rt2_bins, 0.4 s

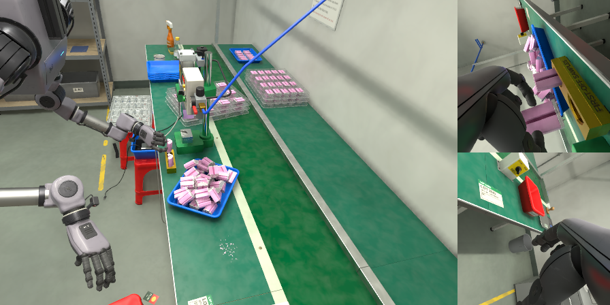R 190 -479 172, -19 -40 -89, 77 -62 12, 96, tips 15 -12 123, 26 105 124, 5 106 125, -16 106 122, -40 102 103. L 393 172 90, 93 5 -36, -9 99 -12, 22, tips 15 -20 109, 23 -70 110, 5 -44 63, -12 -42 56, -28 -40 52. Base. Camera 408 -933 912, 19 76 -61, 98 -18 8

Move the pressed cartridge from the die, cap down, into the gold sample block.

0 128 128 128 128 128 128 0 128 128 128 128 128 128 128 128 128 128 128 128 128 128 128 128 128 126 128 125 128 237 128 128 128 128 128 128 128 128 128 128 128 128 128 128 128 128 128 128
